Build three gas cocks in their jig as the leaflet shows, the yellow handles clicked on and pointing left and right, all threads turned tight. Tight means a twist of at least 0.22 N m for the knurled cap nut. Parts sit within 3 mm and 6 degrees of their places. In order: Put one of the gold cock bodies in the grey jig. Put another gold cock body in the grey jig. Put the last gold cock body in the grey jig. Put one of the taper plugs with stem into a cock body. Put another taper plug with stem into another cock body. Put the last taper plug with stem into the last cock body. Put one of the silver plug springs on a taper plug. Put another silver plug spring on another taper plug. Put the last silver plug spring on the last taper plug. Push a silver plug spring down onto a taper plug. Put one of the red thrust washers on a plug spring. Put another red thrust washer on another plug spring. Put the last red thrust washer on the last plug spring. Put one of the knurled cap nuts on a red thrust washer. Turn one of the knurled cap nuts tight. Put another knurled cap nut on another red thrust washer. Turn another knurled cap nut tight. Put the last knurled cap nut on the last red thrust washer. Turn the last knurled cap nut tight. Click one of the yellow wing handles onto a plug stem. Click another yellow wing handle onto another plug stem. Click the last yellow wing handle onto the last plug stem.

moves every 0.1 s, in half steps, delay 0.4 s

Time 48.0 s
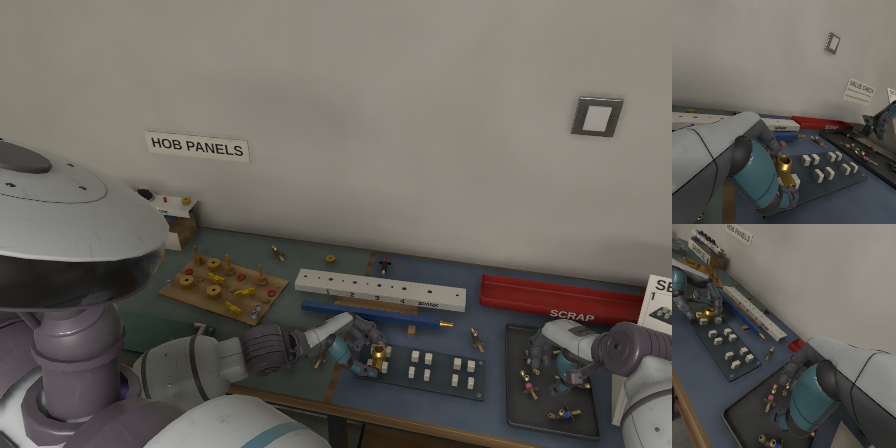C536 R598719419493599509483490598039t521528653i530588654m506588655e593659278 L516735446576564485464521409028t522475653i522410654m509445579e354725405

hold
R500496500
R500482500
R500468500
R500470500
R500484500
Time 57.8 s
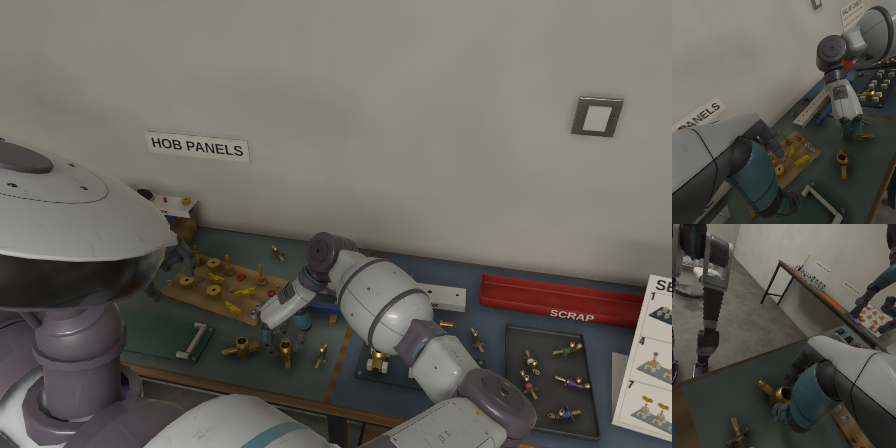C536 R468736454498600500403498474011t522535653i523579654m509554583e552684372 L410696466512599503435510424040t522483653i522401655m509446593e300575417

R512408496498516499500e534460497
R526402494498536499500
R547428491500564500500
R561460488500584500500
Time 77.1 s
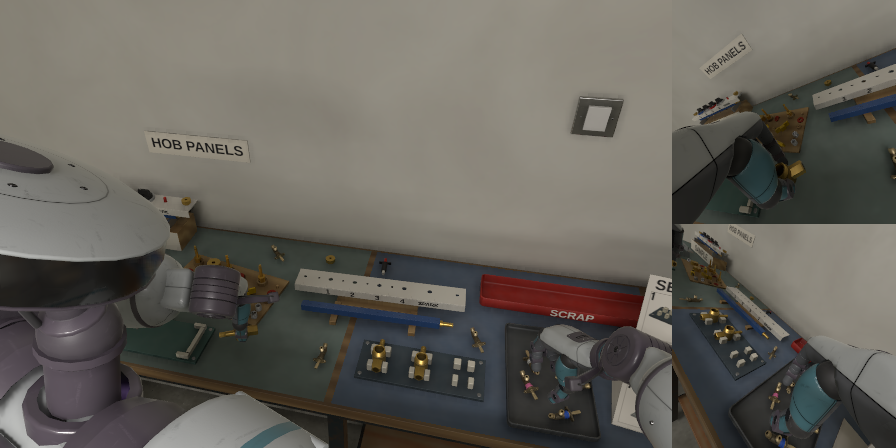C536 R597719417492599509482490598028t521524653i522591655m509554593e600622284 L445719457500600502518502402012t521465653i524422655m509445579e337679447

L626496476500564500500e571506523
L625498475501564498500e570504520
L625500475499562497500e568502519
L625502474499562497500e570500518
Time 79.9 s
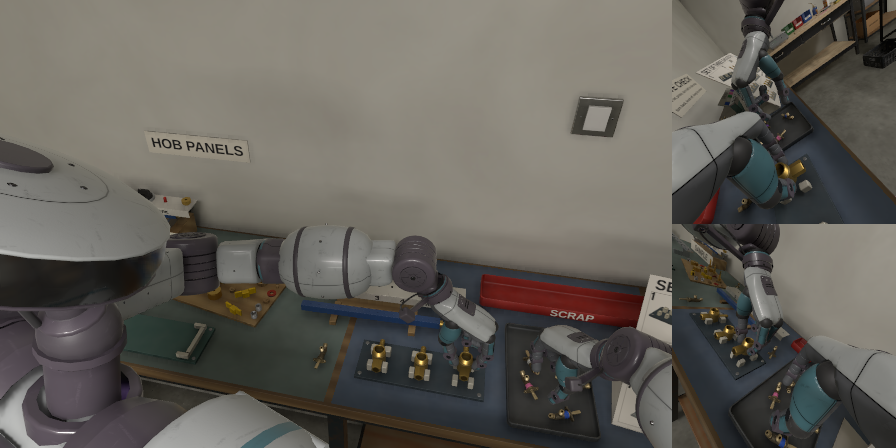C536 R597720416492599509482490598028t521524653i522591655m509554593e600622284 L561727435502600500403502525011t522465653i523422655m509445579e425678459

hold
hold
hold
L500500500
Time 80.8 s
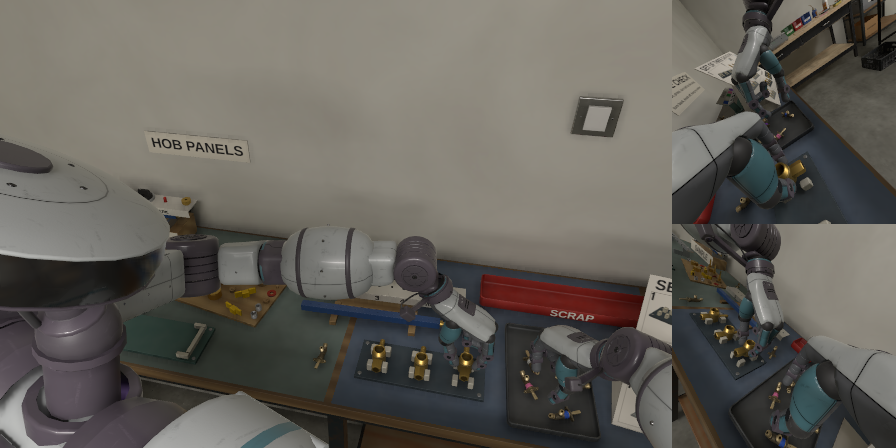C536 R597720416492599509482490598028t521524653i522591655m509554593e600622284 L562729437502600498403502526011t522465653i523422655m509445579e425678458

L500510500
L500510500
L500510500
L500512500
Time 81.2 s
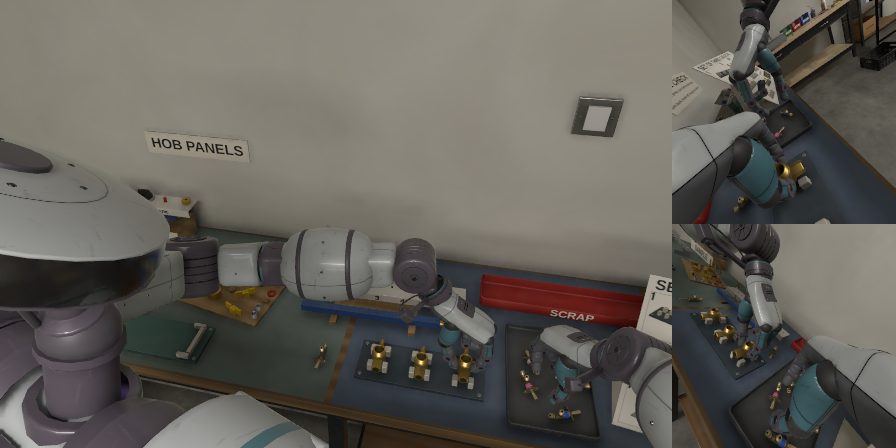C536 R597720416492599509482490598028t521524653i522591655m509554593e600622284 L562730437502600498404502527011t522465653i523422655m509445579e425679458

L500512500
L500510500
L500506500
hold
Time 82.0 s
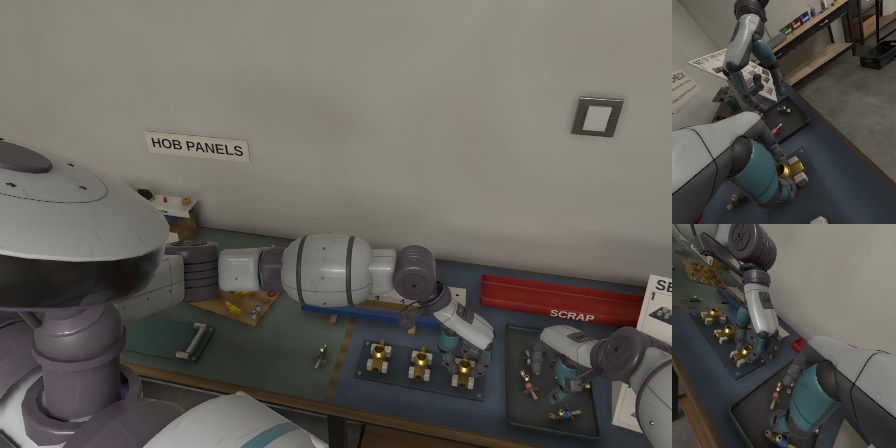C536 R597720416492599509482490598028t521524653i522591655m509554593e600622284 L562734437502600498404502526012t522465653i524422655m509445579e425681457

hold
hold
L500498500
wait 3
L500500500t501484496i502515496
L500502500t501494499i501506499
L500504500t500501500i500499500
hold
Lt500501500
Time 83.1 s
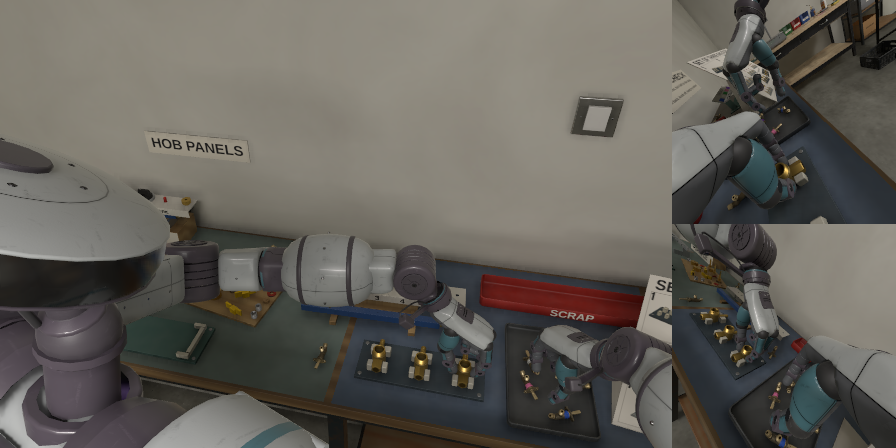C536 R597720416492599509482490598028t521524653i522591655m509554593e600622284 L562734437502600498404502526012t522465653i524422655m509445579e425681457

L500504500i500499500
Lt500502500i500498500
Lt500506500i499492500m500501504
Lt499511499i498488499m500500507
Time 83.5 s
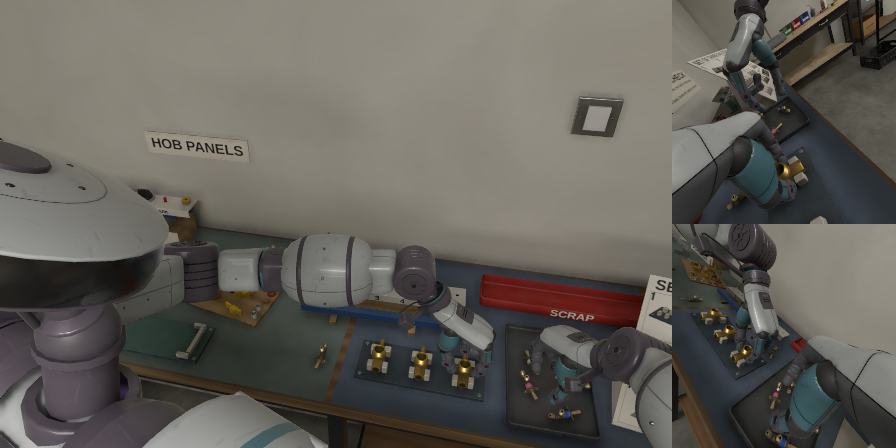C536 R597720416492599509482490598028t521524653i522591655m509554593e600622284 L562735437502600498404502526014t522467653i523420655m509445579e425681457

Lt500508500i498486499m500499509
Lt500503500i499494500m500500508
Li500499500m499500507
Li500503500m499501505
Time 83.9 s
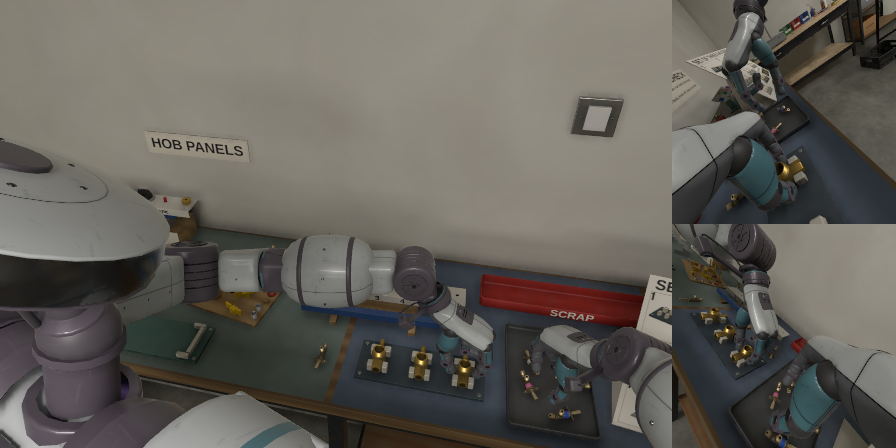C536 R597720416492599509482490598028t521524653i522591655m509554593e600622284 L562735437502600498404502526020t522470653i523416655m509445580e425681457

Li500502500
L500496500
L500474500
L497446501
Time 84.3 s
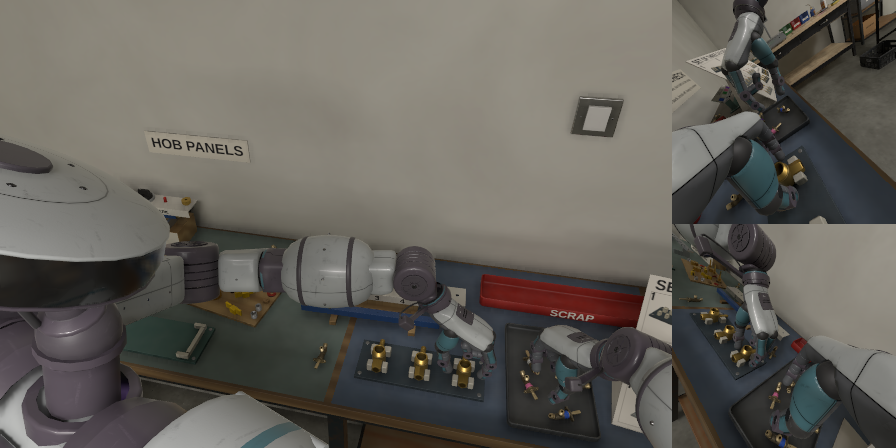C536 R597720416492599509482490598028t521524653i522591655m509554593e600622284 L562735437502600498404502526030t522476653i522407654m509445591e425681457

L491414505
L479398513499502502500
L453416535499506502500e462454534
L423452557499510502500
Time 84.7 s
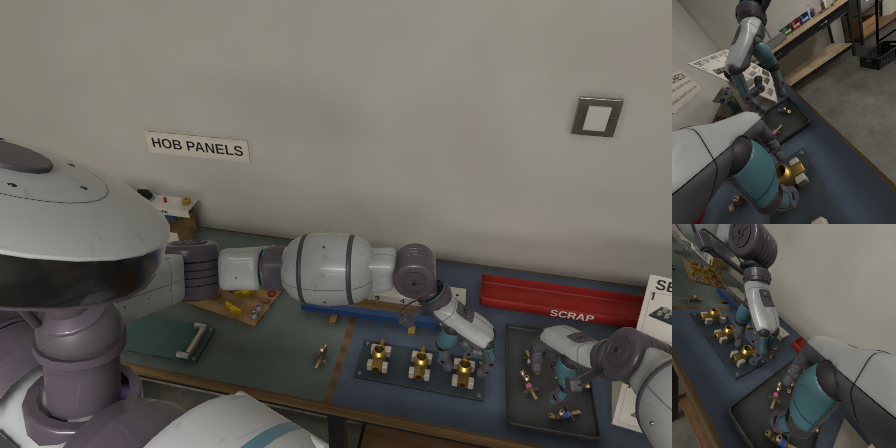C536 R597720416492599509482490598028t521524653i522591655m509554593e600622284 L562731437502600498404502527029t522475653i522408655m508446592e425681457

L401484572501514503500
L396496574501514503500
L396500574500514504500
L397504572500514504500e412484514
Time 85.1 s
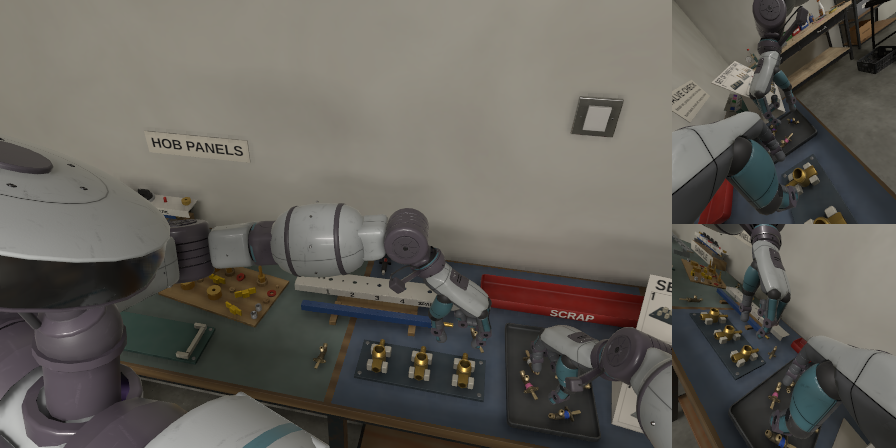C536 R597720416492599509482490598028t521524653i522591655m509554593e600622284 L555714441501600498404502529028t522475653i522408655m508446592e421672463

L397502572500514504500e415480513
L397502572500514504500e417482507
L396504574500514504500e421484502
L396504574500514504500e424482501
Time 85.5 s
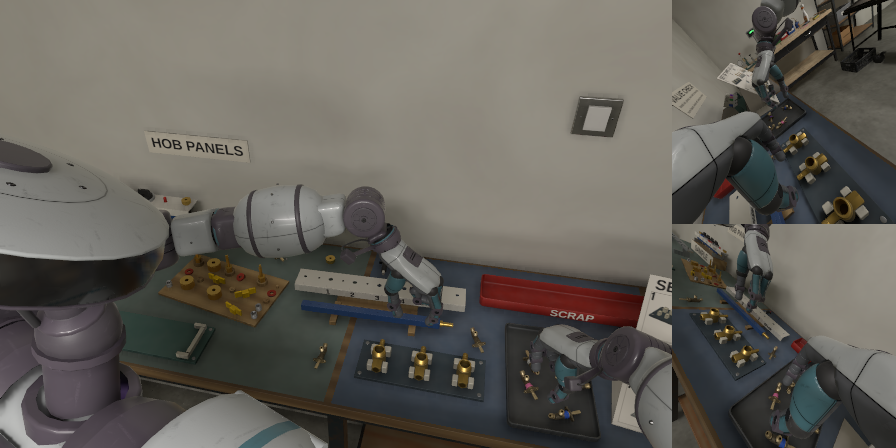C536 R597720417492599509482490598028t521524653i522591655m509554593e600622284 L534712456500600499408500538028t522475653i522408655m508446592e402670467

L396502574500512504500e426482500
L396504574500512504500e432482498
L398502575501514503500e435480495
L396502574503514503500
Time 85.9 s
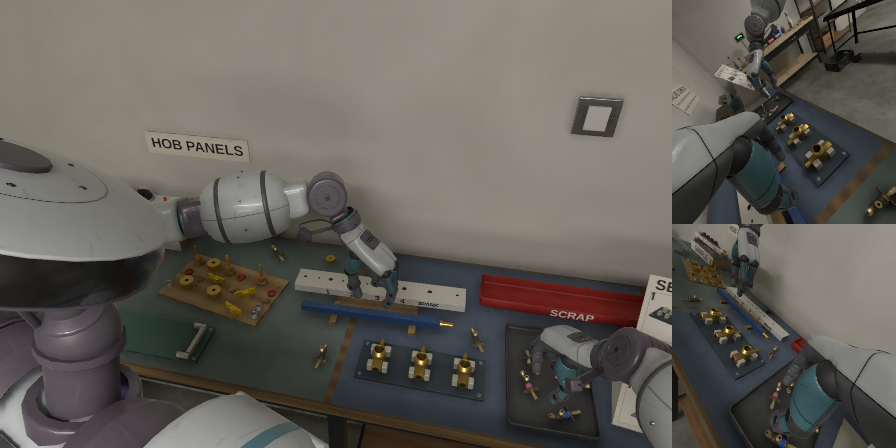C536 R597720416492599509482490598028t521524653i522591655m509554593e600622284 L512712471498600500412498547028t522475653i522408655m508446592e385666469

L395504572502514505500
L397502572500514504500
L399500573501514503500
L399502573503512503500e457478495
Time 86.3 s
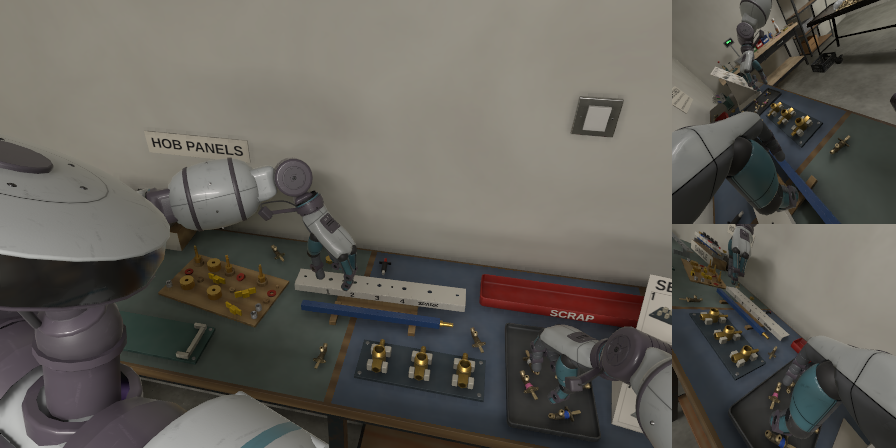C536 R597720416492599509482490598028t521524653i522591655m509554593e600622284 L491712486497600502417497556028t522475653i522408655m508446592e370662468

L397504572503512503500e461476495
L400508569503512503500e469480496
L421520556501510503500
L445534538500508504500
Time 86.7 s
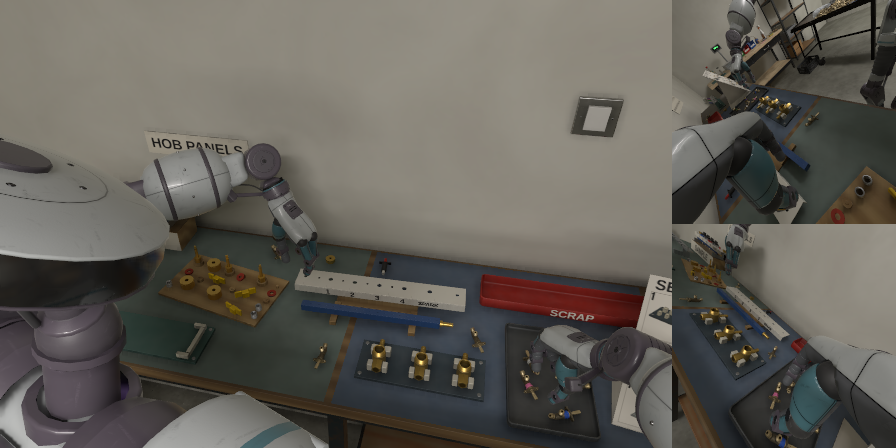C536 R597720416492599509482490598028t521524653i522591655m509554593e600622284 L469712501496600503423495563028t522475653i522408655m508446592e359659466

L475532520
L493522508
hold
hold
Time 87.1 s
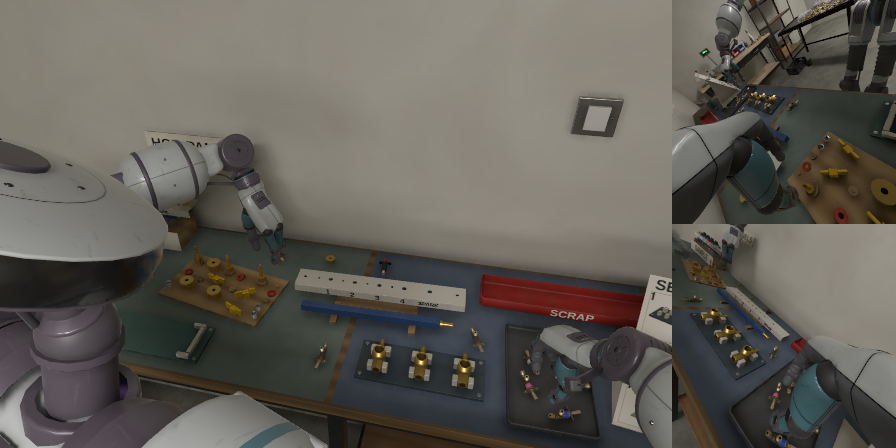C536 R597720416492599509482490598028t521524653i522591655m509554593e600622284 L450715513496600505428494569028t522475653i522408655m508446592e351656465

hold
hold
Lt508495501i504505500m500505499
Lt507491501i503505501
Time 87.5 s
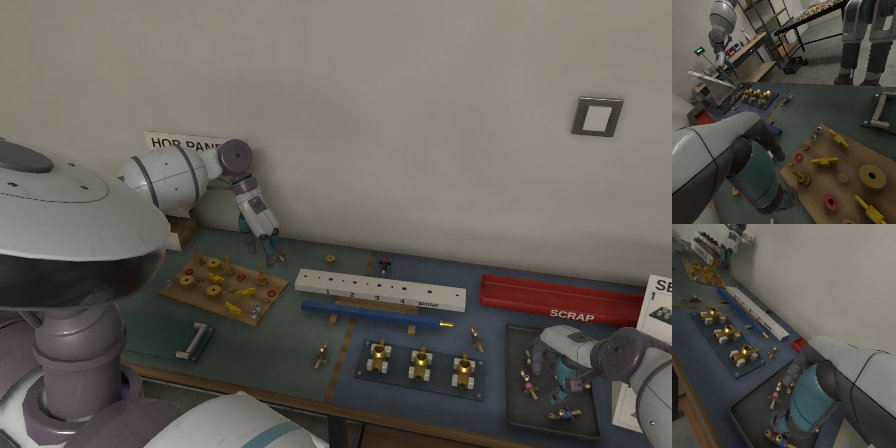C536 R597720416492599509482490598028t521524653i522591655m509554593e600622284 L448719515494600505429492570028t522475653i522408655m508446592e352657464

Lt506490501i503505501
L500500500t502491500i503506501m500504499
Li503507499m500504499
Li503508499
Li503506499m500503501
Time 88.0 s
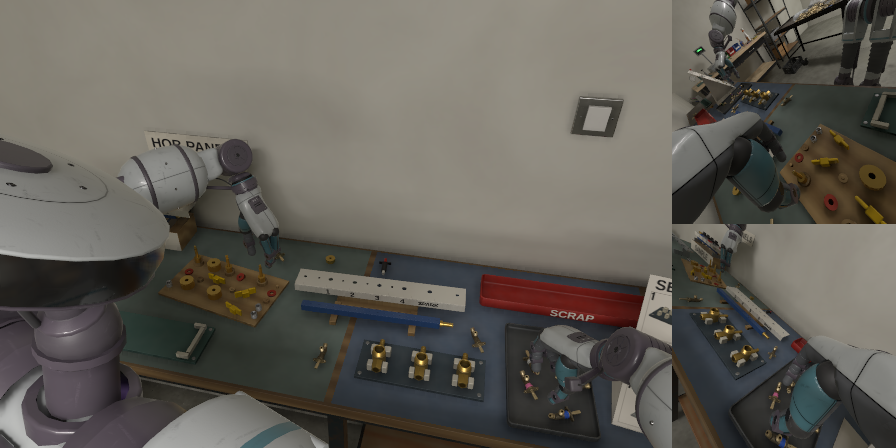C536 R597720416492599509482490598028t521524653i522591655m509554593e600622284 L448719515494600505429492570021t527472654i525412655m508450592e352657464

Lm500502502
hold
hold
L496520500
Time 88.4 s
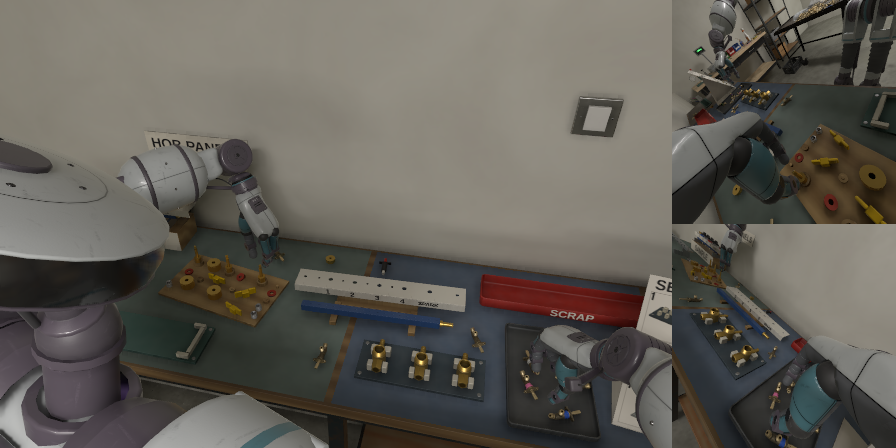C536 R597720416492599509482490598028t521524653i522591655m509554593e600622284 L448719515494600505429492570007t529463654i528419655m508454591e352657464

L494538500501500498500
L496538500
L497520501
L500506500
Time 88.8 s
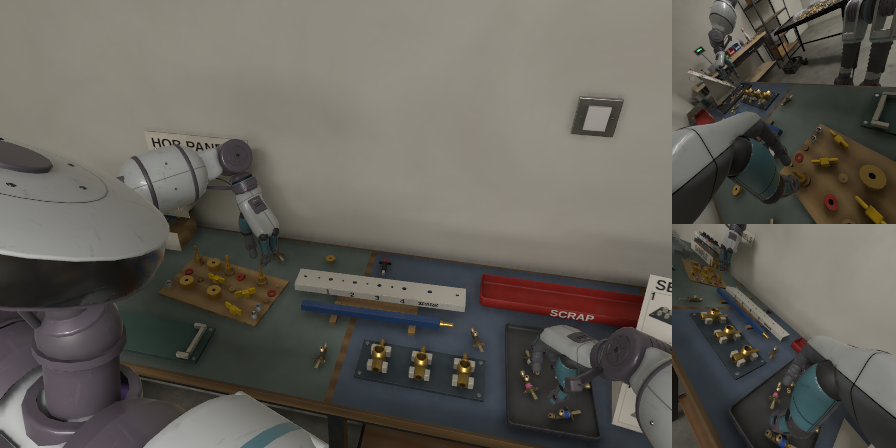C536 R597720416492599509482490598028t521524653i522591655m509554593e600622284 L448719515494600505429492570003t529463654i530423655m508456593e352657464

hold
hold
hold
hold
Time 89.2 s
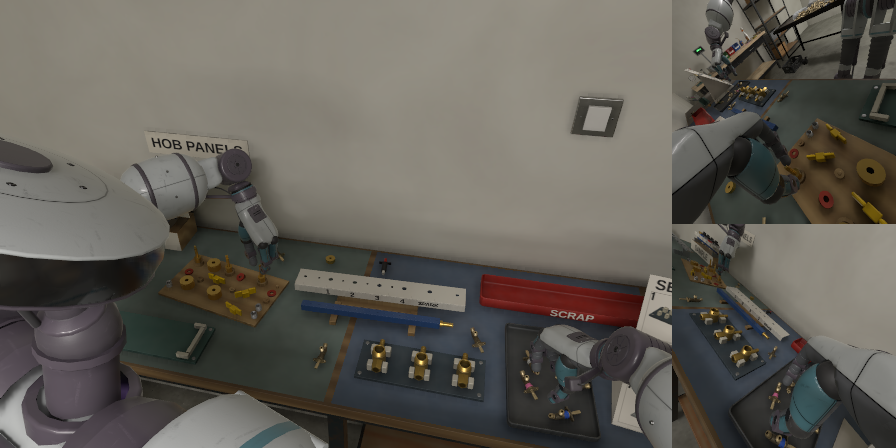C536 R597720417492599509482490598028t521524653i522591655m509554593e600622284 L447726515495600505429493570003t529463654i530423655m508456593e351659463

L498500499
hold
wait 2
Lt500488499i500511497
hold
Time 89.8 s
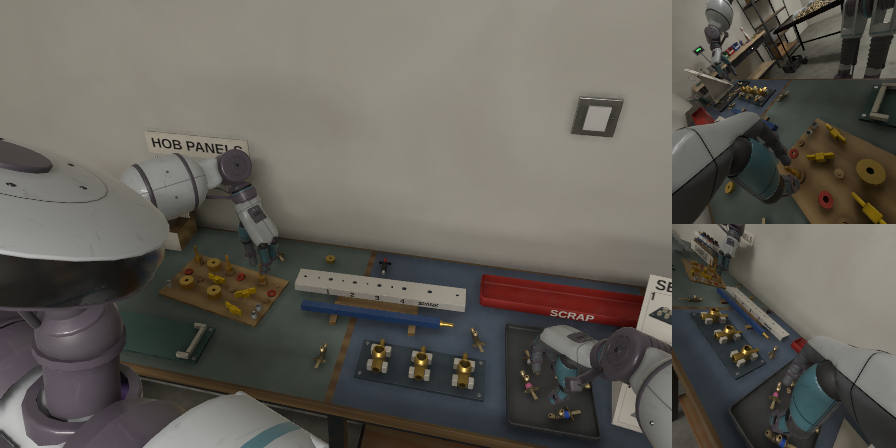C536 R597720416492599509482490598028t521524653i522591655m509554593e600622284 L447726515495600506429492570003t529463654i530423655m508456593e351659463

Lt500488498i500511496
Lt501493499i500511496
Lt501490497i500510495
Lt502486495i500510495
Lt503484494i499510495
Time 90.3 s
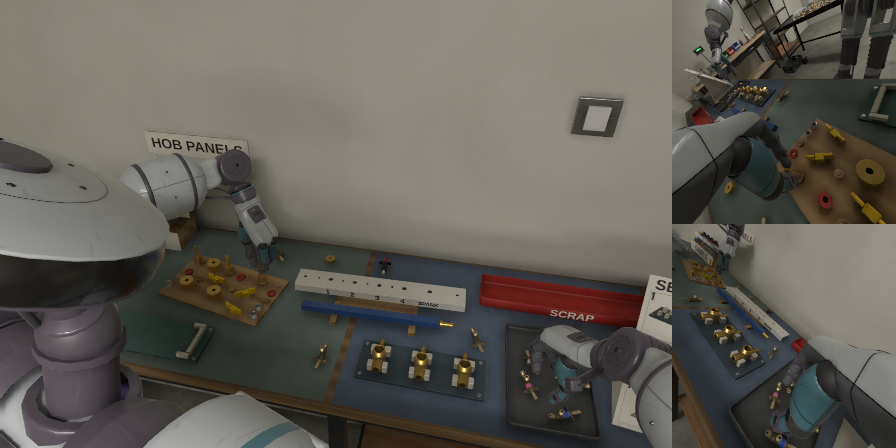C536 R597720416492599509482490598028t521524653i522591655m509554593e600622284 L447726515495600506429492570000t529455654i530430653m508456593e351659463

Lt502489496
Lt501496499
Lt500498500
hold
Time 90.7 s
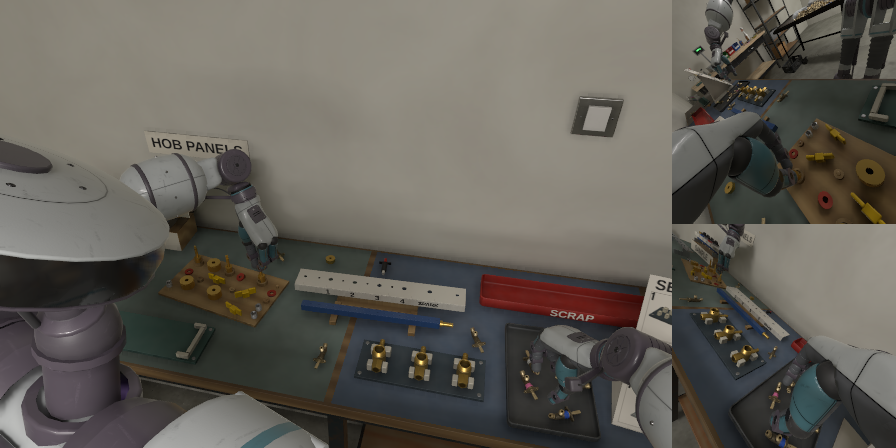C536 R597720416492599509482490598028t521524653i522591655m509554593e600622284 L447725515495600506429492570000t529450653i531437650m508456593e351659463

Lt500496499
hold
Lt501507500i500489504
hold
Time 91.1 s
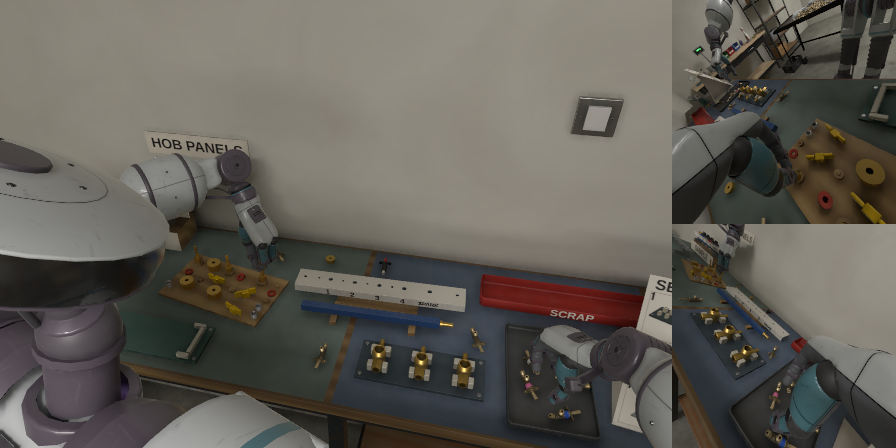C536 R597720416492599509482490598028t521524653i522591655m509554593e600622284 L447726515495600506429492570000t529452653i530437650m508456593e351659463

Lt501508500i500489504
Lt500506500i500492502
hold
Li500497501
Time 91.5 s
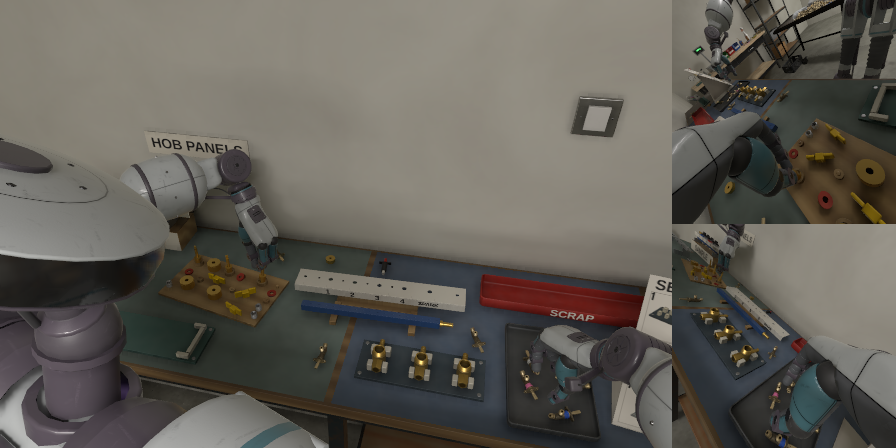C536 R597720416492599509482490598028t521524653i522591655m509554593e600622284 L447726515495600506429492570000t529454654i530437650m508456593e351659463

hold
hold
hold
hold
